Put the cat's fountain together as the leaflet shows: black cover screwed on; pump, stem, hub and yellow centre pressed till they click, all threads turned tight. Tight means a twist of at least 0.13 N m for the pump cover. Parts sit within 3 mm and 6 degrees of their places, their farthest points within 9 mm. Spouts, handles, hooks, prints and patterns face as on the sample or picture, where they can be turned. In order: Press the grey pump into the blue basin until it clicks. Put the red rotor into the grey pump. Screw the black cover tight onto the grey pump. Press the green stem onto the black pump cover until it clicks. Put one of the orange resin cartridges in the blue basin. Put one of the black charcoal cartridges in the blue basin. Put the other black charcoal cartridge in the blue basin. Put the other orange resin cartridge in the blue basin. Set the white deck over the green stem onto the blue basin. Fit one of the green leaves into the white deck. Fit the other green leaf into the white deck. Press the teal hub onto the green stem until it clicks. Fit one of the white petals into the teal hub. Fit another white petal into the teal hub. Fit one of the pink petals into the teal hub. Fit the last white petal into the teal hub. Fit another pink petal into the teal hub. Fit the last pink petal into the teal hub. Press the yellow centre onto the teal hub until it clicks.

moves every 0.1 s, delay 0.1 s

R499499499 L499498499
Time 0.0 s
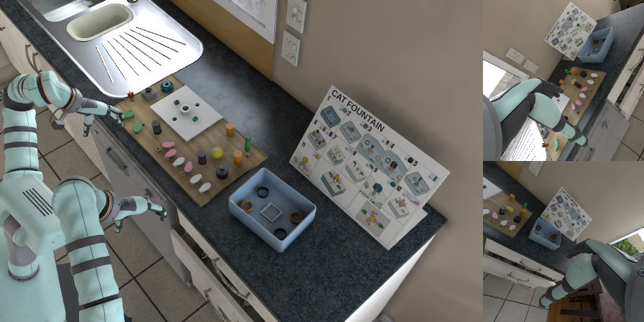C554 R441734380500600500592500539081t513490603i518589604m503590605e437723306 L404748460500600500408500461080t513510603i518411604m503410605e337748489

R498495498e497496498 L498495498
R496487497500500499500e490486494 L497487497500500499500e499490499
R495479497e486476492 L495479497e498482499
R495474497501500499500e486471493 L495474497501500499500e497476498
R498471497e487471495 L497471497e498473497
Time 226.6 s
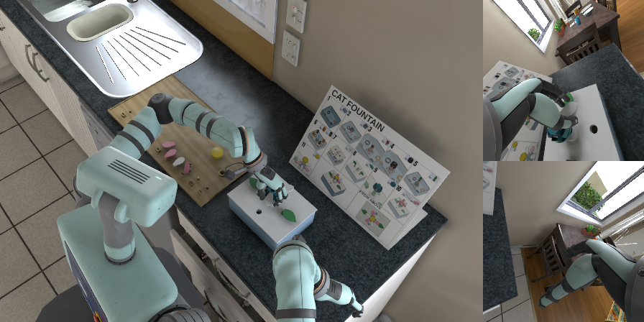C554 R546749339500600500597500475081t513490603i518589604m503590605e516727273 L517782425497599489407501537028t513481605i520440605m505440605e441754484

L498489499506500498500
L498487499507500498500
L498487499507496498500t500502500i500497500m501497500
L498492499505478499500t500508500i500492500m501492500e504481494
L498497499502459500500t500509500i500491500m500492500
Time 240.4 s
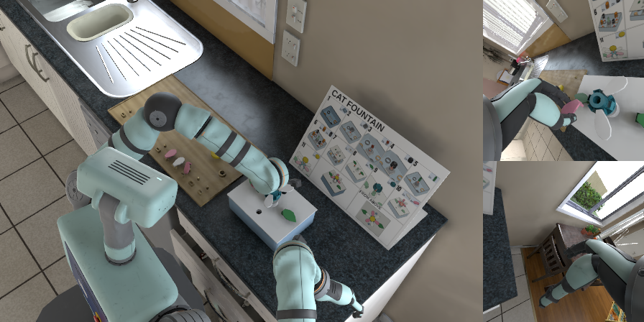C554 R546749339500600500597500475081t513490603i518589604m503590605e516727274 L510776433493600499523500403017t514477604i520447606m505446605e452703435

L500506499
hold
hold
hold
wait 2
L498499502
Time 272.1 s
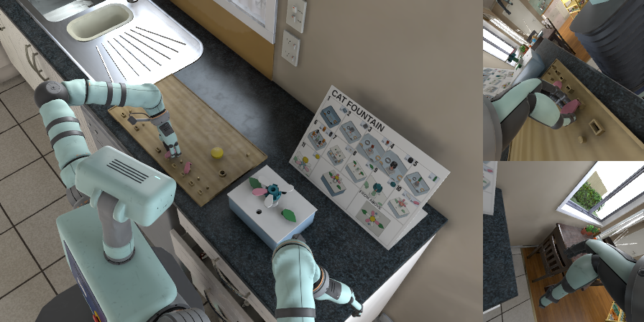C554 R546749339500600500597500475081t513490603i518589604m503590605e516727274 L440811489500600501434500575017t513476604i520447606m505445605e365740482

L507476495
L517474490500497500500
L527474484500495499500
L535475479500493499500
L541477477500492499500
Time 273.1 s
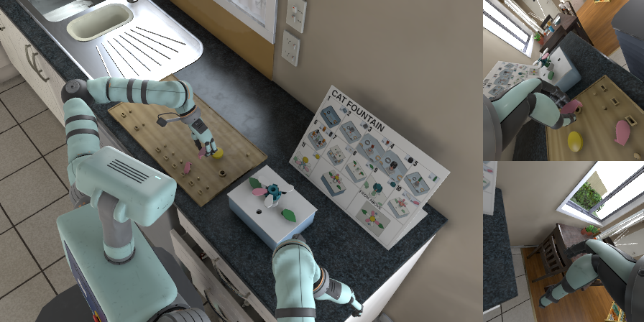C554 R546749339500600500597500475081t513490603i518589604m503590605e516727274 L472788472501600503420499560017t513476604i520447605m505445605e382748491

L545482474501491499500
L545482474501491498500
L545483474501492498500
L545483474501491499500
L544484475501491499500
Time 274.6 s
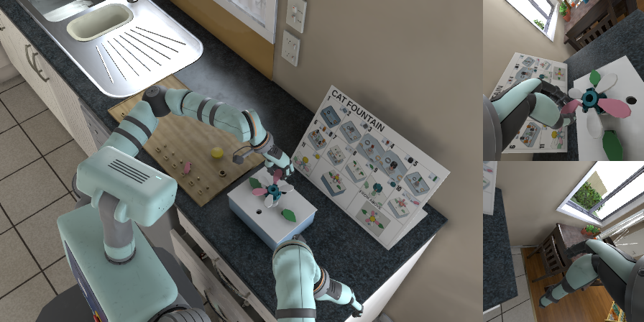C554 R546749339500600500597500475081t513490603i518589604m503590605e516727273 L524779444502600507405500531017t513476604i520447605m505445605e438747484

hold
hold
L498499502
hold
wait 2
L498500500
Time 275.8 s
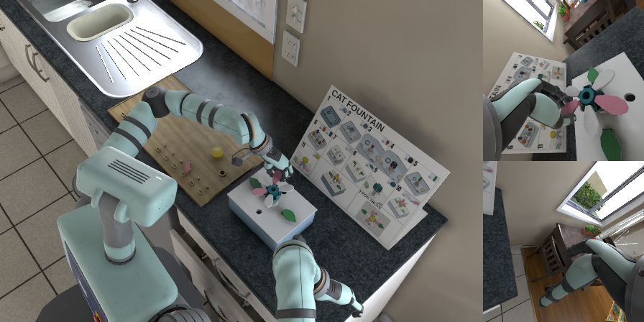C554 R546749339500600500597500475081t513490603i518589604m503590605e516727273 L524781444503600507405500532017t513476604i520447605m505445605e437748485

L499502500
L498500500
hold
hold
L498498500502501499500
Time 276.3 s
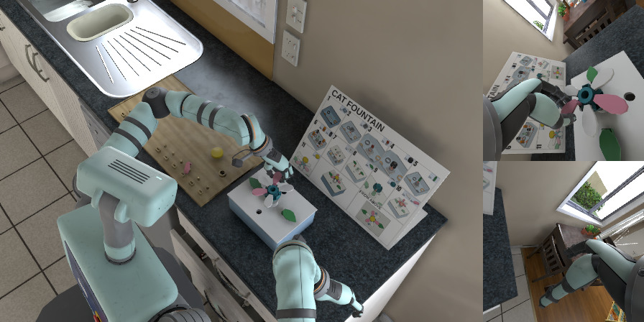C554 R546749339500600500597500475081t513490603i518589604m503590605e516727273 L524783444503600507405500532017t513476604i520447605m505445605e437749485

L498498499504501498500
L498498499505500498500
L498498499505500498500t502486496i499508498m500508497
L498499499t501495499i500503499m500503499
Lt500501500i500499500m500499500
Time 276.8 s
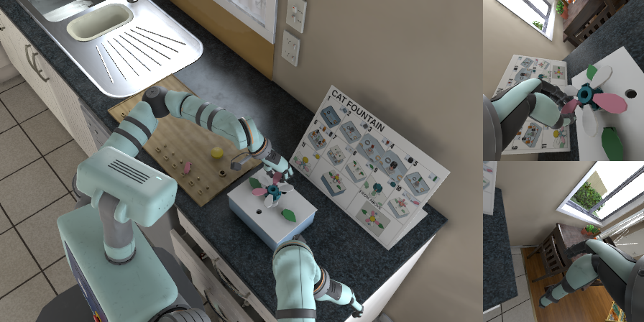C554 R546749339500600500597500475081t513490603i518589604m503590605e516727273 L524782444506599515406501533018t513476604i520446606m505445605e437748485

L498499500t500501500m500499500
Lt500501500i500498500m500498500
Lt500502500i500498500m500498500
Lt500503500i500496500m500496500
hold
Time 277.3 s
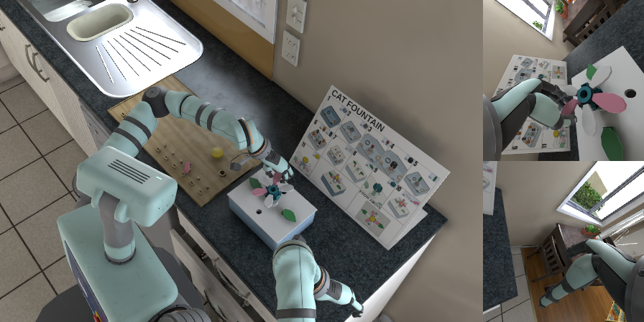C554 R546749339500600500597500475081t513490603i518589604m503590605e516727273 L524782444506599515406501533023t513479604i520444606m505442606e437748485

Lt500501500i500497500m500499500
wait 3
L499498500
L499494500496500502500
L499489501492500503500
L499487502491500503500
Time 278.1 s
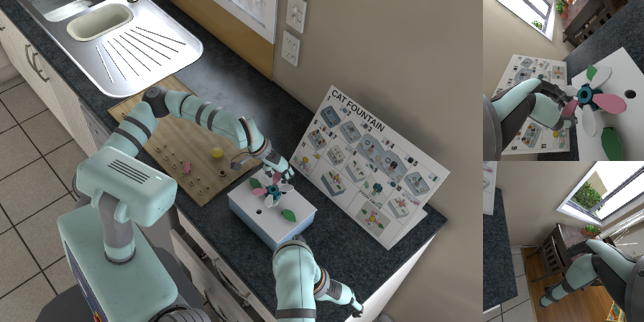C554 R546749339500600500597500475081t513490603i518589604m503590605e516727273 L524782444505599512406500533028t513481604i520440606m505441606e438748485

L499489502491497503500
L499493500494479502500
L498497499498459501500
L498498499500451500500
L499497499500449499500
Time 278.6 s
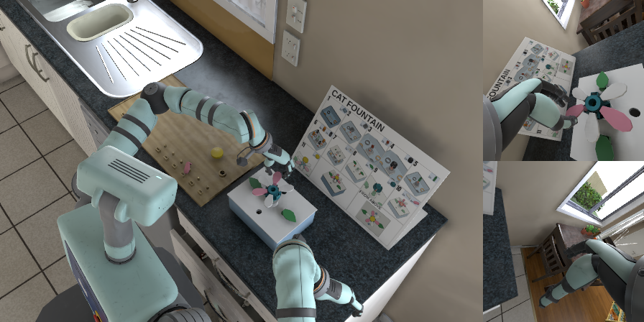C554 R546749339500600500597500475081t513490603i518589604m503590605e516727273 L524778444499600500400499502028t513481604i520440606m505441606e438741483

L499498499500449499500
L499498500501449500500
L499498501501449501500
L498498499500453500500
L495498491497471501500
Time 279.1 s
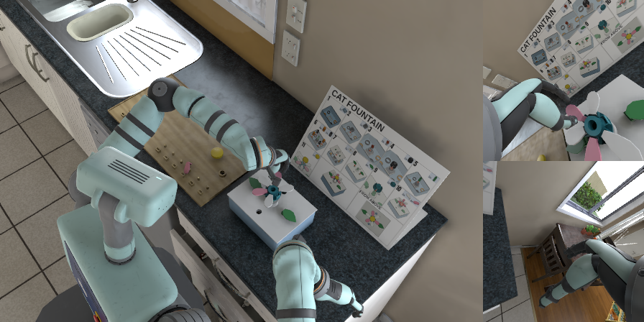C554 R546749339500600500597500475081t513490603i518589604m503590605e516727274 L524778444500600499442499418028t513481604i520440606m505441606e448723467

L492499484494490502500
L491500483492498502500
L492500484492500502500
L495499490494500502500
hold
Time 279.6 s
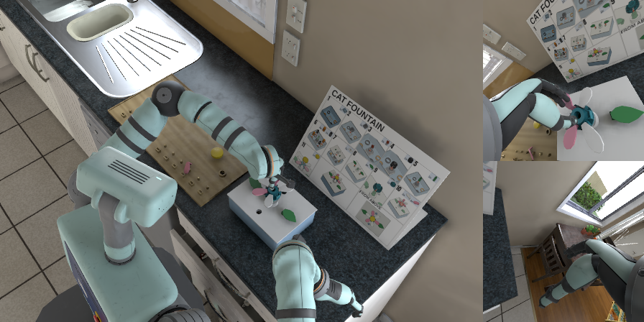C554 R546749339500600500597500475081t513490603i518589604m503590605e516727274 L521778436498599488466488407028t513481604i520440606m505441606e452719460

hold
hold
L498499500
L498500500500501499500
L498501501
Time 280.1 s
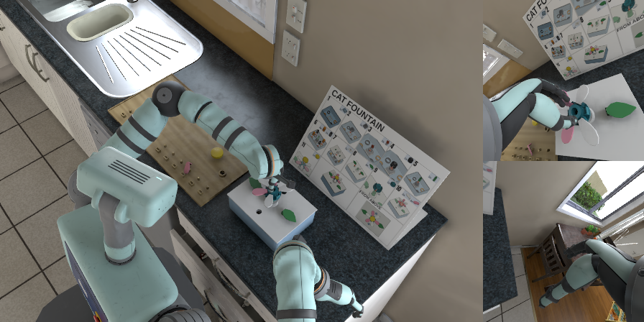C554 R546749339500600500597500475081t513490603i518589604m503590605e516727274 L521778435496599486466486407028t513481604i520440606m505441606e452719460

L498501501
L499502500
L499502499
L498502499
Lm500499500
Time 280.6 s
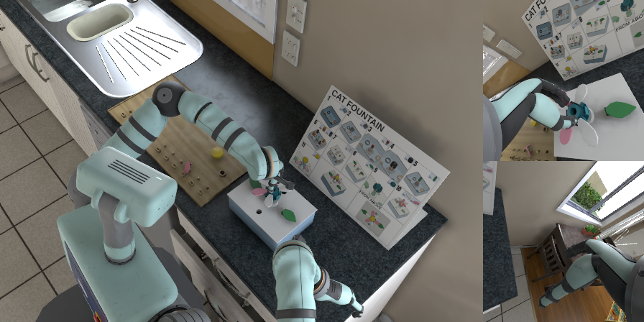C554 R546749339500600500597500475081t513490603i518589604m503590605e516727274 L521779435497599486465486407027t513481604i520440606m505441606e452719460

L498502500i500500499
hold
L498502500m500499500
L498502499
Li500500501
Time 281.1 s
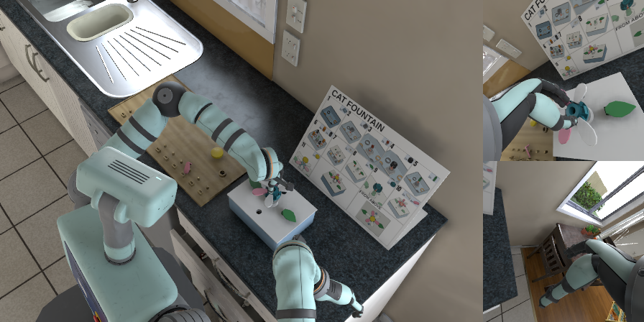C554 R546749339500600500597500475081t513490603i518589604m503590605e516727274 L520780435497599486465486407027t513481604i520441604m505441605e452720460

L498501500m500498500
L498502500i500499501
L498503500
Lm500499501
L498503501
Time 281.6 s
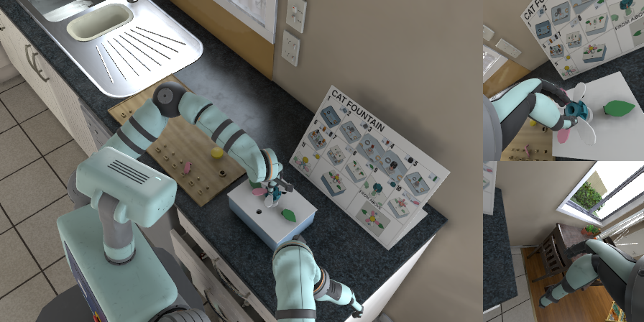C554 R546749339500600500597500475081t513490603i518589604m503590605e516727274 L520781434497599487465487407027t513481604i520442605m505440604e452720460

Li500497501
L498504500
L498504500499500498500
L498503501498500497500
L499503500500500503500i500497501m501499501
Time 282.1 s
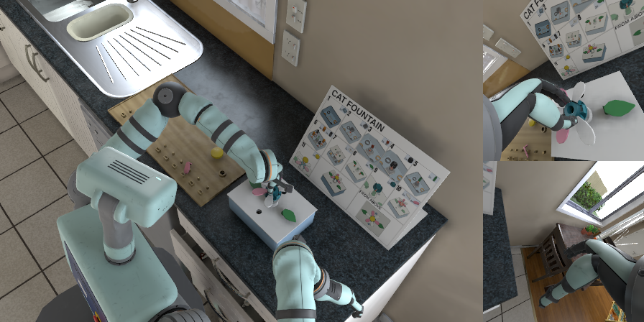C554 R546749339500600500597500475081t513490603i518589604m503590605e516727274 L520781434499599486465487407027t513481604i520442605m505440605e452720461

L500504500503500509500
L499504500500500501500i500496501
L496504500496500491500
L496503501497500495500i501495500
L499503501500500504500m500499500
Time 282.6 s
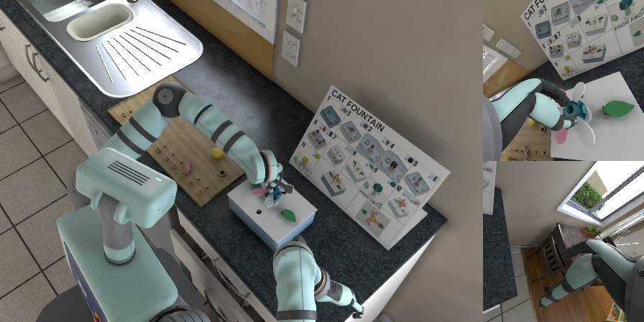C554 R546749338500600500597500475081t513490603i518589604m503590605e516727274 L520781434501599486465488407027t513481604i519441606m506441605e451720462

Lm499499500
Li501496501
hold
L498502501499500501500m500498501
hold
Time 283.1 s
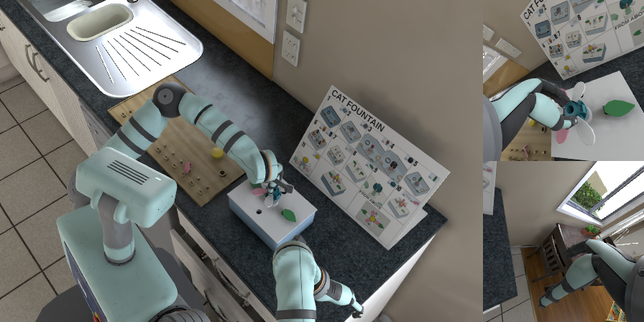C554 R546749339500600500597500475081t513490603i518589604m503590605e516727274 L520782434498599487465487407027t513481604i520440605m505441605e452720460

hold
L499495500500500501500
L499487500
L497479501501501500500i499500500m500500499
L495475502502503499500i499502499m500501499
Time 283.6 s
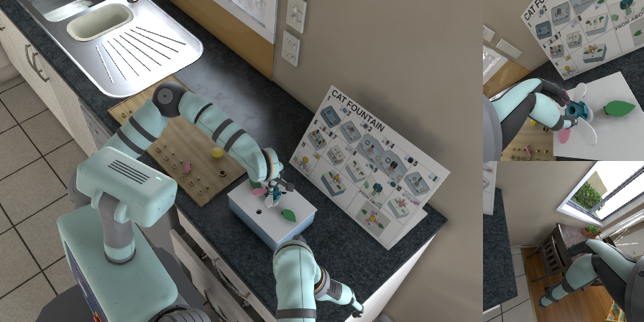C554 R546749339500600500597500475081t513490603i518589604m503590605e516727274 L521779434497599487465486407030t513481604i521437606m505439606e452719460

L494476502503503498500i500503499
L494480501503503498500i500502500
L496487501502502499500
hold
hold
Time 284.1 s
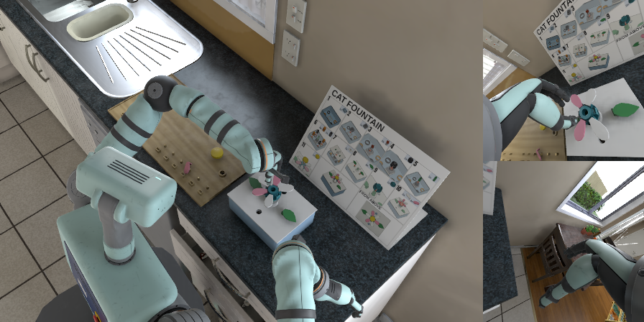C554 R546749339500600500597500475081t513490603i518589604m503590605e516727274 L519769435499600491461491409028t513481604i520440605m505440605e448713459

hold
B499500501
B495496511
B487490528
B480485544
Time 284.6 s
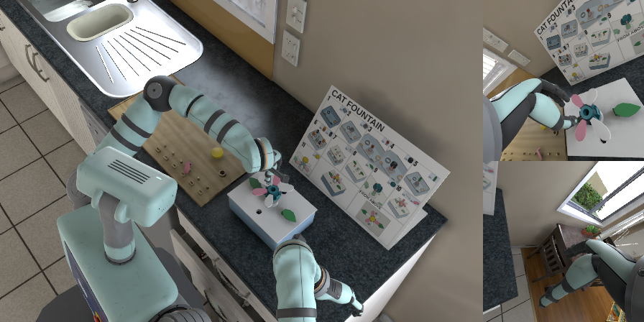C554 R546749340500600500597500476081t513490603i518589604m503590605e517727274 L518769436498600491462491408028t513481604i520440606m505440605e446713458

B475481554
B475480555
B478483547
B485489532
B493495515
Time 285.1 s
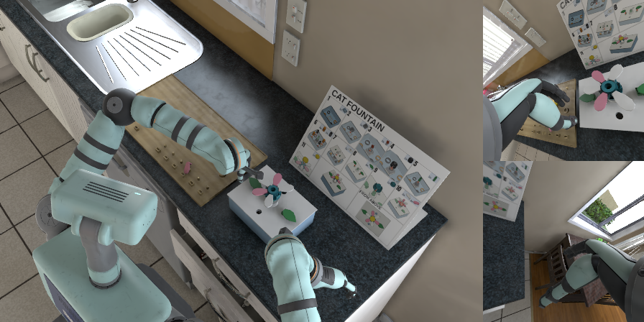C554 R543748347500600501600500494081t513490603i518589604m503590605e527727278 L497768436500600492479492403028t513481604i520440606m505440605e424713447

hold
hold
hold
hold
L498497496
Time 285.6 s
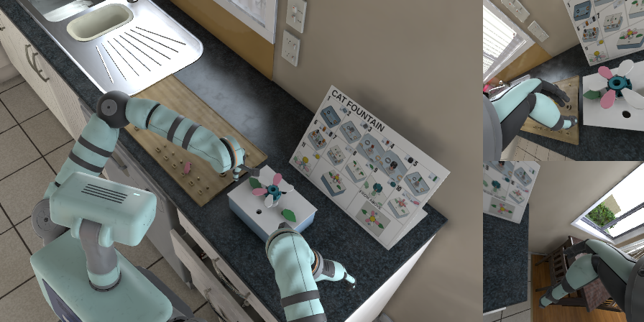C554 R544749351500600500600500497081t513490603i518589604m503590605e529727279 L495769439500600491482491402028t513481604i520440606m505440605e421713445

hold
hold
hold
hold
L494502503502504500500i500501500
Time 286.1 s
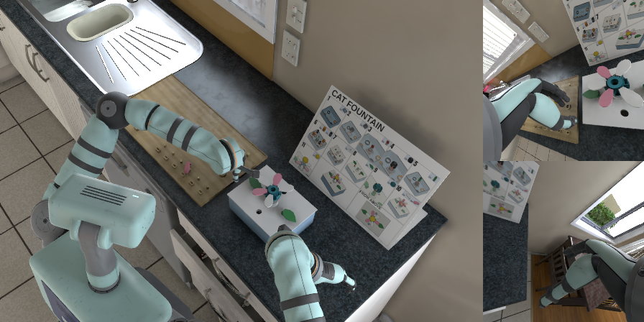C554 R544749350500600500600500497081t513490603i518589604m503590605e529727279 L495769438500600491482491402028t513481604i520440606m505440605e421713445

L489505506504509500500t500496499i500503499m500502499
L485509510505513500500t500499500i500501500m500501500
L482511514506515500500t500496500i500502500m500501500
L481512515507516500500t500493499i500504500m500503500
L482513514507516499500t500501500i500499500m500500501
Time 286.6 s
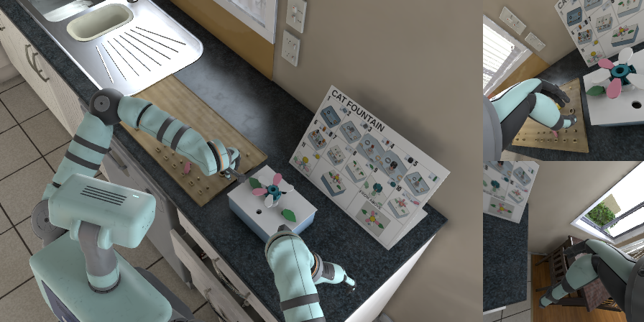C554 R543749349500600500600500497081t513490603i518589604m503590605e529727279 L490773442499600499464499407024t513479604i520442605m505441605e414717452

L482513513507516498500i500498500
L481512513507517498500m500499500
L480512514507517498500
L481512515507516497500
L481513515506516497500
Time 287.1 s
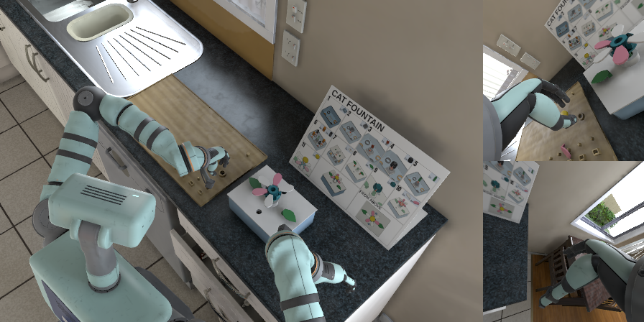C554 R543749349500600500600500497081t513490603i518589604m503590605e529727279 L480781450504599513437513424025t513479604i520442605m505442605e398727463

L480513514506516497500
L480513514506516496500
L481513515506516495500
L481513515505516495500
L480513515505516495500
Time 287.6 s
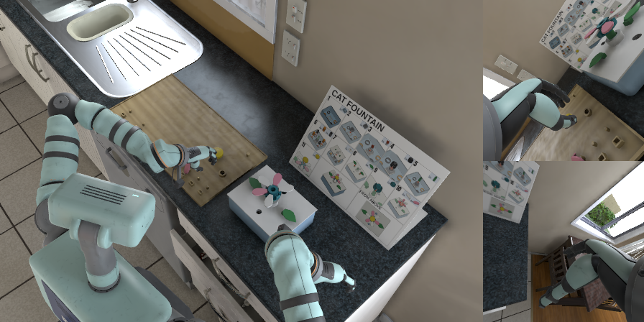C554 R543749350500600500600500497081t513490603i518589604m503590605e529727279 L471788459517596521418526449025t513479604i520442605m505441605e376739468

L480513515505516494500
L480513515504516494500
L481513515504517493500
L481513516503517493500
L480513516502516493500
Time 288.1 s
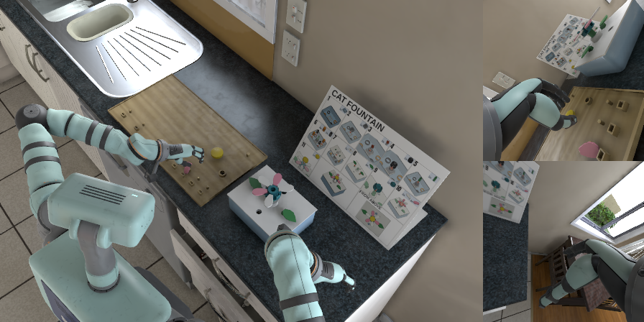C554 R543749350500600500600500497081t513490603i518589604m503590605e529727279 L461796468534591522410539479025t513480604i520442605m505441605e354745463

L481513515502516493500
L482513513502515493500
L484512512501514494500
L488511508501510496500
L493510505500506497500
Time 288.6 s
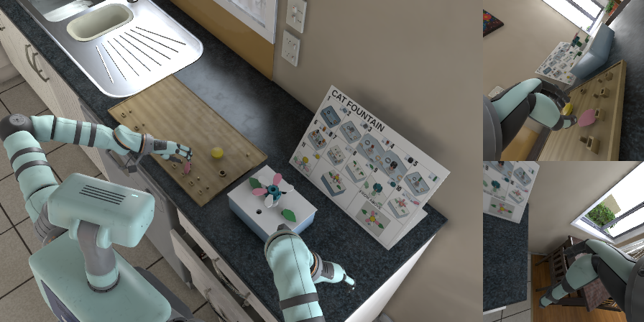C554 R543749350500600500600500497081t513490603i518589604m503590605e529727279 L451804476551585513414550507025t513480604i520442605m505441605e344749459

L497506501
hold
hold
hold
hold
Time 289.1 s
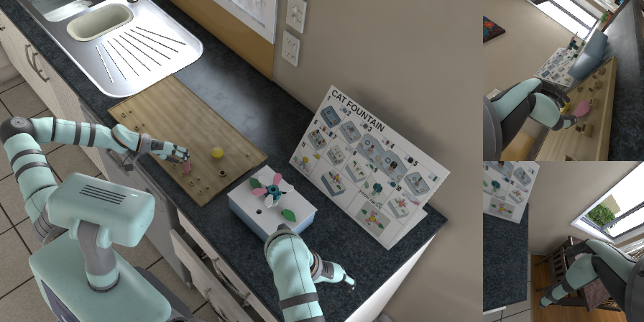C554 R543749350500600500600500497081t513490603i518589604m503590605e529727279 L449807477553584511416552512025t513480604i520442605m505441605e343752459

hold
hold
L500498498
hold
L500499499
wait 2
L503504500501500499500
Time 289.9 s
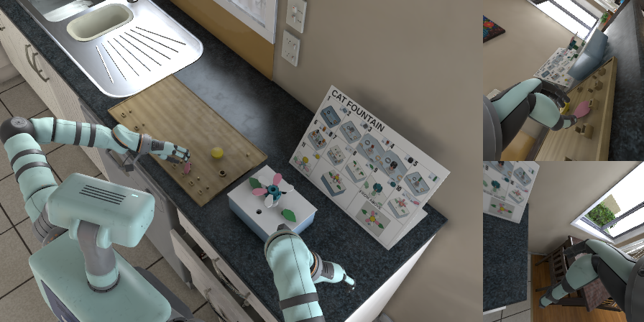C554 R543749350500600500600500497081t513490603i518589604m503590605e529727279 L450807477553584510416552512025t513480604i520442605m505441605e343752459

L507508500502501498500
L507508500
L505506501501500499500
L504505500
L503504499
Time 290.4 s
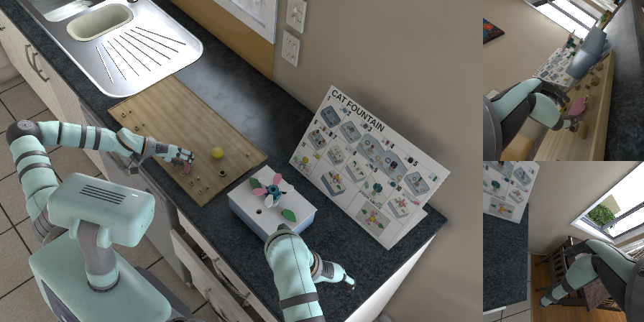C554 R543749350500600500600500497081t513490603i518589604m503590605e529727279 L453811478555583512417554514025t513480604i520442605m505441605e345757460

hold
L500500499
hold
Lt500502501
L500499500
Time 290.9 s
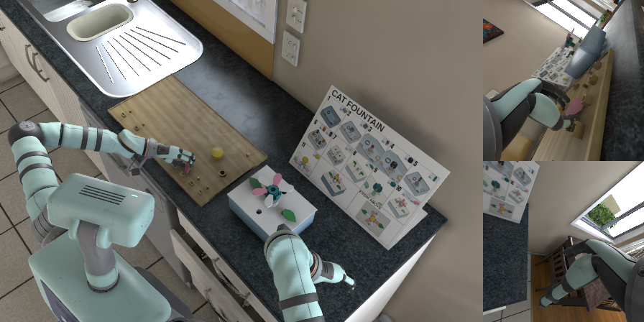C554 R543749350500600500600500497081t513490603i518589604m503590605e529727279 L453812478555583512417554514024t512478604i520442605m505441605e346759461

hold
L500500501
L500500502t500501500i500502500m500502500
Lt500496500
L499501501t500492498i500504499m500504499
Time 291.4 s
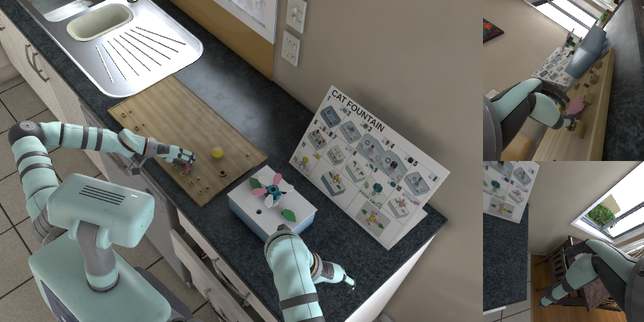C554 R543749350500600500600500497081t513490603i518589604m503590605e529727279 L454812479555583512417554514023t513478604i520442605m505442605e346759461

Lt500501500i500501500m500501500
Li500499500m500499500
hold
Lt500505501
hold
L499499499500504500500t500505501
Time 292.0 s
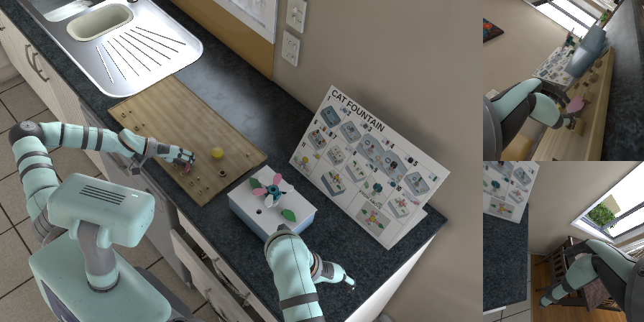C554 R543749350500600500600500497081t513490603i518589604m503590605e529727279 L454813479555583512417554514020t513476604i520443605m505443605e346759461

L499499499500508500500
L499499500500509500500t500506501
L499499500500509500500
Lt500506501
hold
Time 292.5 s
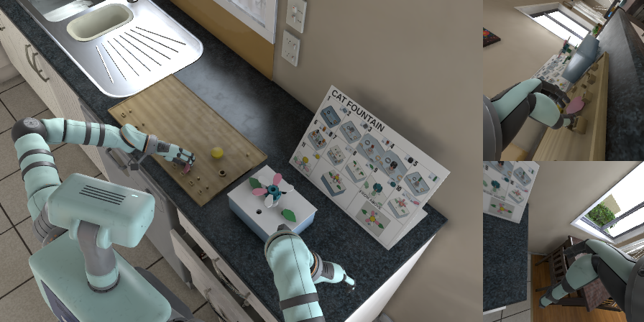C554 R543749350500600500600500497081t513490603i518589604m503590605e529727279 L453813479556582505419554524021t513477604i520443605m505443605e349757463

L500500499
Lt500506501
Lt500501500i500502500m500502500
L499500500t500496500i500504500m500504500
L498500500i500504500
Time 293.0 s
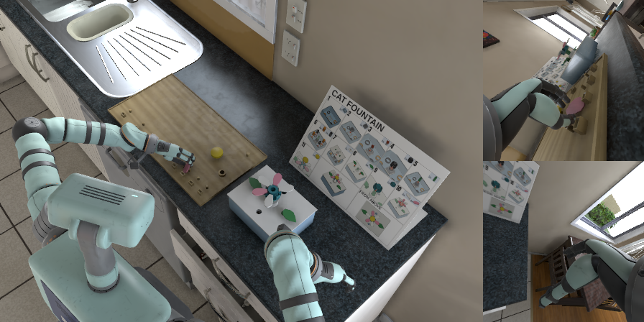C554 R543749350500600500600500497081t513490603i518589604m503590605e529727279 L453813479556583504419554525021t512477604i520443605m505443605e349756463

Lt500497500i500504500m500504500
L499499499500501500500t500496500i500499500m500504500
Lt500501500m500504500
Lt500501500i500502500m500499500
L500499499t501495499i499505499m500501499
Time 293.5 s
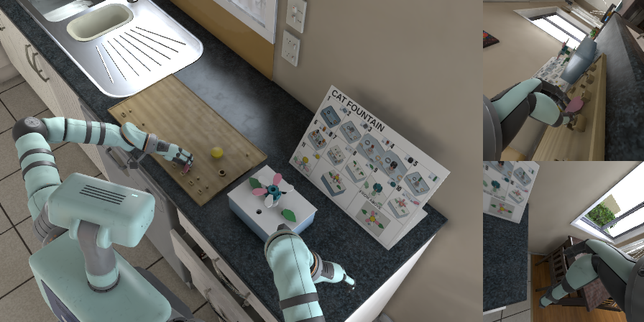C554 R543749350500600500600500497081t513490603i518589604m503590605e529727279 L453813479556583504420554526014t513474605i520445605m505448605e349756463

Lt501489497i499507498m500504498
Lt501487496i499508498m500506498
hold
Li499508498m499505498
L500498499
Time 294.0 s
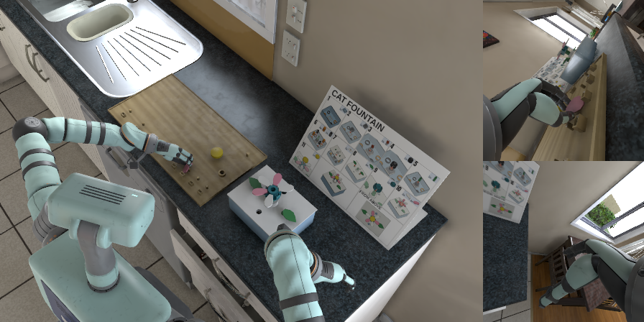C554 R543749350500600500600500497081t513490603i518589604m503590605e529727279 L453813479556583504420554526010t512471604i520447605m506450605e349756463

L500496500
L500495500t502489497
L500494500t502491497
L501492500
L501492500m500502500
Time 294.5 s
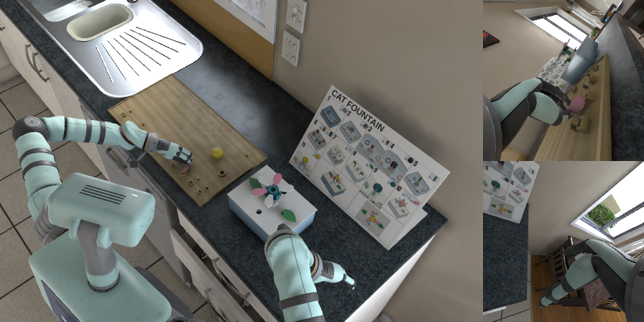C554 R543749350500600500600500497081t513490603i518589604m503590605e529727279 L453811479556583504420554526003t512468603i520449605m505453603e349756463

L500495500
hold
hold
L500497499501496502500
L500497500502492504500
